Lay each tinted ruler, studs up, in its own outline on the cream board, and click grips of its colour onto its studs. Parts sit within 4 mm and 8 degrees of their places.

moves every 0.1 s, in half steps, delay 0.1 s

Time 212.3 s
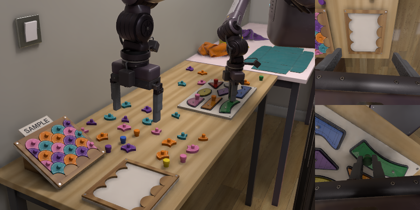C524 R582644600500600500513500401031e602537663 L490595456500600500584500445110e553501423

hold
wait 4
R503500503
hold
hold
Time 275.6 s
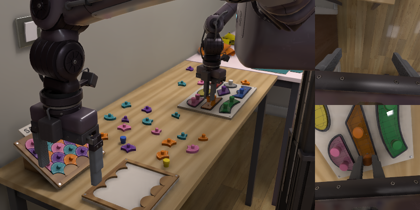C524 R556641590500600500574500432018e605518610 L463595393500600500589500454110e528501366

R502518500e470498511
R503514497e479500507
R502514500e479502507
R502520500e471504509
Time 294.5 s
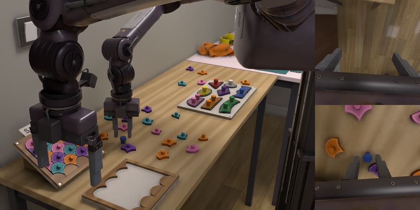C524 R476646520500600500600500495034e512539573 L463595393500600500589500454110e529501366

R504514501
hold
hold
R500498502500500500466
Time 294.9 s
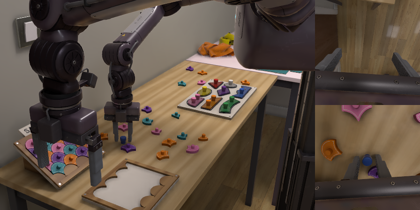C524 R476648520500600500600500496034e512540572 L463595393500600500589500454110e529501366

hold
hold
hold
hold
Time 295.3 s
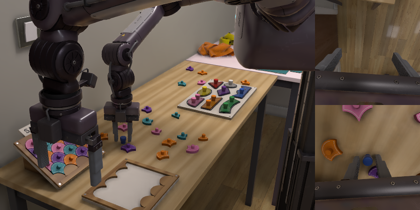C524 R476648520500600500600500496025e512540572 L463595393500600500589500454110e529501366

hold
hold
hold
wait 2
R502480501
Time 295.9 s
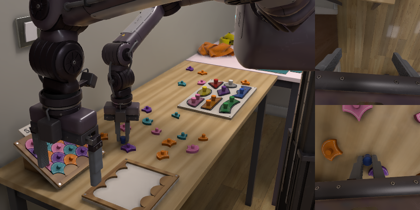C524 R476648520500600500600500496018e512540572 L463595393500600500589500454110e529501366

R505462505
R521446520
R541440536e520462551
R560456554e533466564
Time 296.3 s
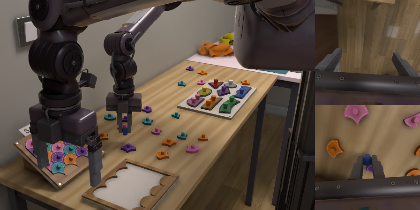C524 R481636525500600500600500496018e515534580 L463595393500600500589500454110e529501366

R575478567
R581492574
R581498576
R583500573
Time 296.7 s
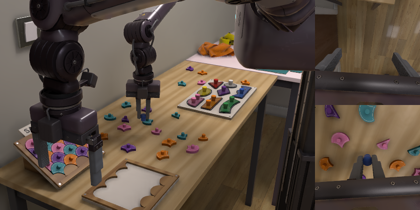C524 R499635541500600500600500496018e528531597 L463595393500600500589500454110e529501366

R583502573
R583500573
R581500574
R581500574
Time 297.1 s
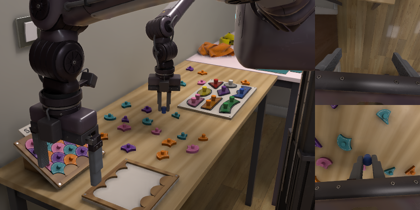C524 R514635555500600500600500496018e549528610 L463595393500600500589500454110e528501366

R583500573
R580500572
R580500572
R583500573
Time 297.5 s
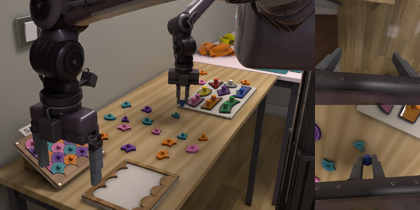C524 R532635571500600500600500496018e577524616 L463595393500600500589500454110e528501366

R583500573
R582500571e624478475
R580498572
R578498572
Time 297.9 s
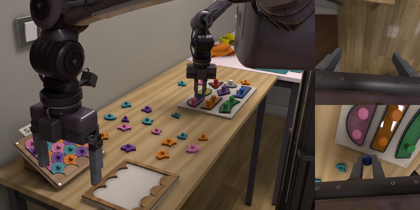C524 R552635589500600500600500495018e604519611 L463595393500600500589500454110e528501366

R583500573
R581500574
R581500574e558476460
R580500572
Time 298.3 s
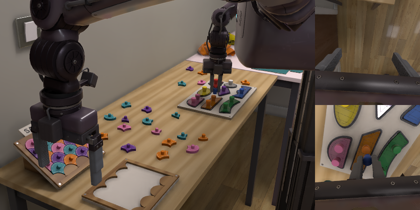C524 R568635604500600500600500495018e621512601 L463595393500600500589500454110e528501367

R580498570
R580498572
R580500572e518484481
R580500572e513494487
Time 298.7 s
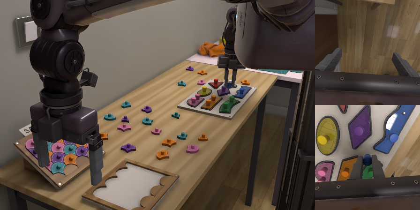C524 R588635621500600500600500496018e626507596 L463595393500600500589500454110e528501367

R577500568e508496492
R569502560e503500497
R556504548
R537504535
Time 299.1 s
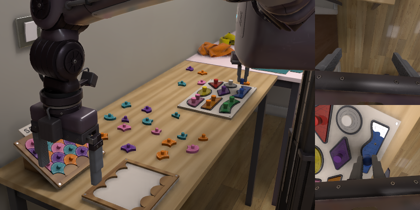C524 R600636633500600500600500496018e628507595 L463595393500600500589500454110e528501367

R523504519
R512504507
hold
hold
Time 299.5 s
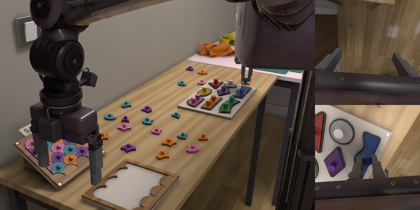C524 R603637636500600500600500496018e627508596 L463595393500600500589500454110e528501367

R501498498
hold
hold
R501500498
R501500496
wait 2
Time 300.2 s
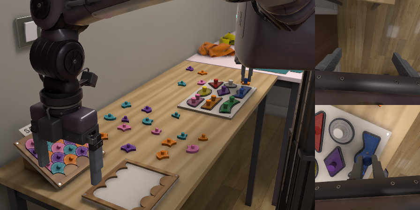C524 R603637635500600500600500496018e627508595 L463595393500600500589500454110e528501367

hold
R501514498
R503528497
R502528500
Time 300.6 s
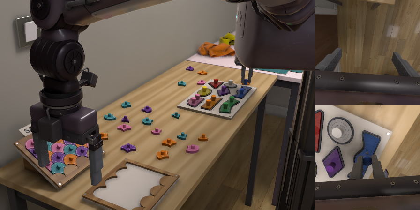C524 R603640635500600500600500495018e626510597 L463595393500600500589500454110e528501367

R502522500
R501516498
R500514498
R502516500
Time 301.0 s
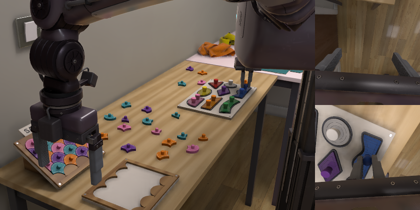C524 R603644635500600500600500495018e625512598 L463595393500600500589500454110e528501367

R502522500
R502526500
R502530500
R502532500
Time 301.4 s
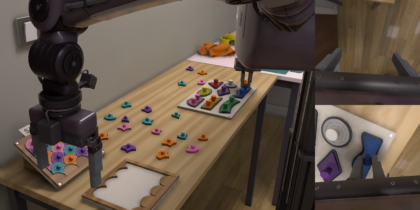C524 R603644635500600501600500495018e624513599 L463595392500600501589500454110e528501367

R502530500
R502516500
R502502500e510500491
R502496500e510500491
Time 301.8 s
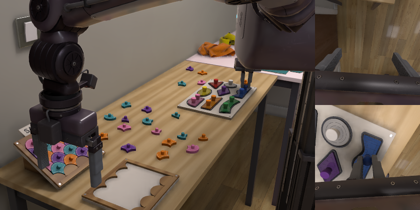C524 R604644635500600500600500496018e625513598 L463595393500600500589500454110e528501367

R501494498e503498497
R501492496e500498500
Re500498500
hold
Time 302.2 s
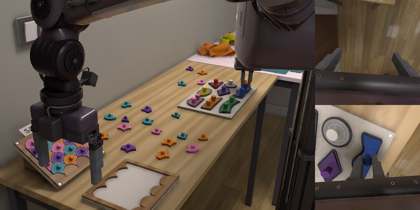C524 R603643635500600500600500496018e626512597 L463595393500600500589500454110e528501367

R502500500
hold
R502502500
R502506500500500500516
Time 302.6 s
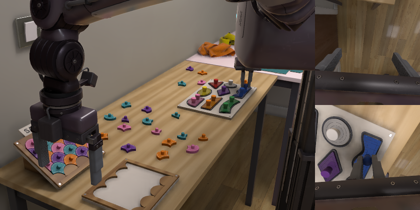C524 R604643635500600500600500496018e626512597 L463595393500600500589500454110e528501367

R502506500
hold
R501502498
hold
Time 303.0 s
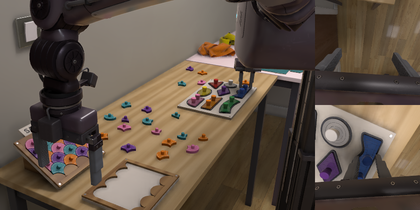C524 R603644635500600500600500496034e625513598 L463595393500600500589500454110e528501367

hold
R502496500
R502482500
R501464498
R501440498
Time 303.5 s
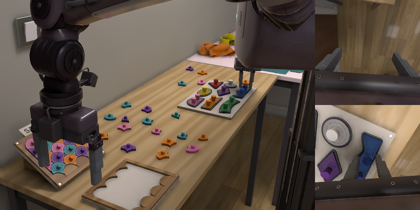C524 R603642635500600500600500496034e626510597 L463595393500600500589500454110e528501367

R501424498
R501424498
R502434500e516464472
R502452500
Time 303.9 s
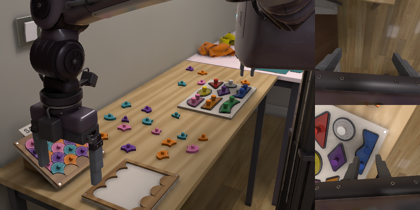C524 R603626635501600500600500495034e630500591 L463595393500600500589500454110e528501367

R502470500
R502486500
hold
hold
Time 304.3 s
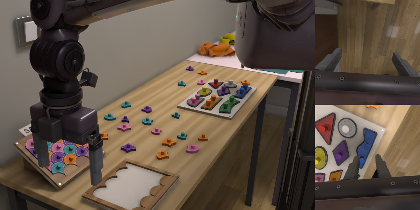C524 R604620635500600500600500496034e630498589 L463595393500600500589500454110e528501367

hold
hold
hold
hold
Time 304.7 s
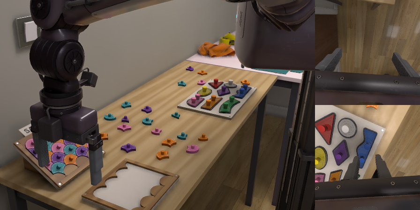C524 R604621635500600500600500496034e630498589 L463595393500600500589500454110e528501367

hold
hold
hold
hold
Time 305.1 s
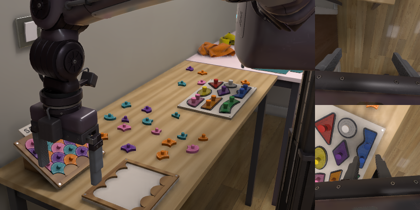C524 R604621635500600500600500496034e630498589 L463595393500600500589500454110e528501367

done
